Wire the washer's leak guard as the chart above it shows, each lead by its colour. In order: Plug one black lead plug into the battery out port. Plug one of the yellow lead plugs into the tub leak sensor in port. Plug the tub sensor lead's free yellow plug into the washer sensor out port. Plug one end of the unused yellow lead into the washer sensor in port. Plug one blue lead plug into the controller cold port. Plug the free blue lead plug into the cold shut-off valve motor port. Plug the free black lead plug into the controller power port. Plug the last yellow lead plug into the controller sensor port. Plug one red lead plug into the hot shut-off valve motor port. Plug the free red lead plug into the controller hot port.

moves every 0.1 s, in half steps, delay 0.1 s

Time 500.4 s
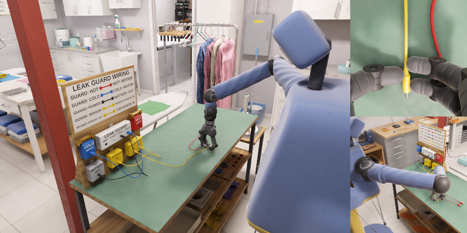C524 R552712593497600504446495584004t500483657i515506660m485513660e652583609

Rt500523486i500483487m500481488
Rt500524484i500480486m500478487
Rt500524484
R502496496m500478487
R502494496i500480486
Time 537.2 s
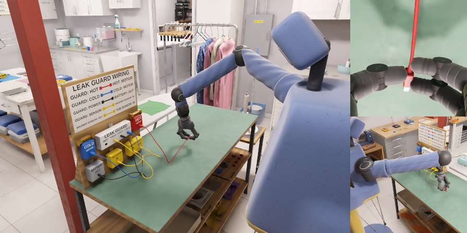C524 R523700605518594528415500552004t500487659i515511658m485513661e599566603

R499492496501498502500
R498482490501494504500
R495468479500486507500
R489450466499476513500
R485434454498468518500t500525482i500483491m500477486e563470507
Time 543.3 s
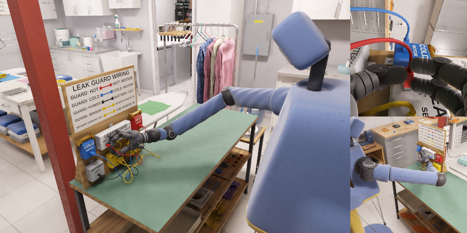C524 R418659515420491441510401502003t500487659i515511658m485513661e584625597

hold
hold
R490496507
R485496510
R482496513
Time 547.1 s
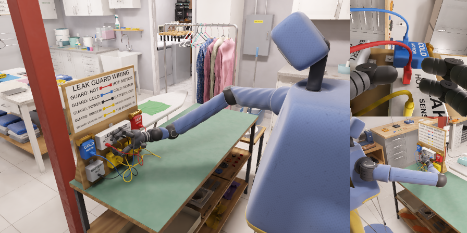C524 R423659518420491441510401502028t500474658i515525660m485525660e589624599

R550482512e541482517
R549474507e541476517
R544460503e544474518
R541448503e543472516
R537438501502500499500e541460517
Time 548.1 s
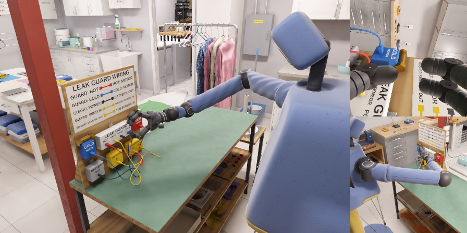C524 R446634518419511442495401489028t500474658i515525660m485525660e613597609

R541464464535502459500e514428502
R541468464536502458500t500499500e491434497
R538468464536504458500e464430491
R540470463538504456500e436430481
R540466460538504454500e409422471
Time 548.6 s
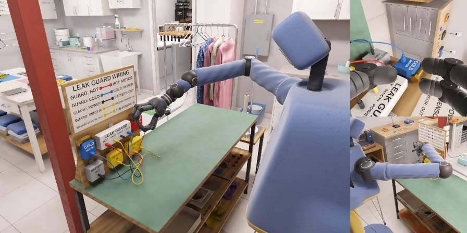C524 R458627510430556456460418459029t500474658i515525660m485525660e608578607

R537468459537506455500e396408460
R534470462536506458500
R530474467531506464500
R519482475522504475500e441406451
R511490485511502485500e470438467
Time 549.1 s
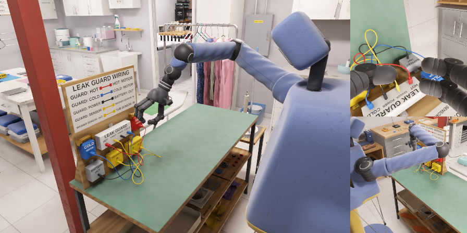C524 R467621502452585480435450443029t500474658i515525660m485525660e586552595

hold
hold
R499500496502500499500
hold
hold
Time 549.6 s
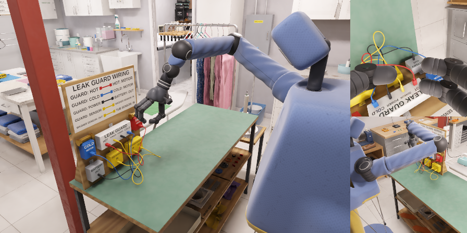C524 R468621502454587482433453442029t500474658i515525660m485525660e583548592

hold
hold
hold
hold
R500498497
hold
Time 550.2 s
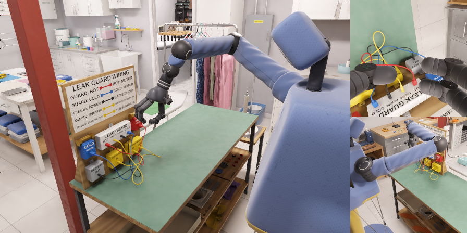C524 R468621502454587482433453442029t500474658i515525660m485525660e583548592

hold
hold
hold
hold
hold
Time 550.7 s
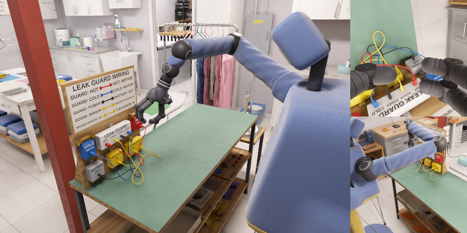C524 R468621502454587482433453442029t500474658i515525660m485525660e583548592

done
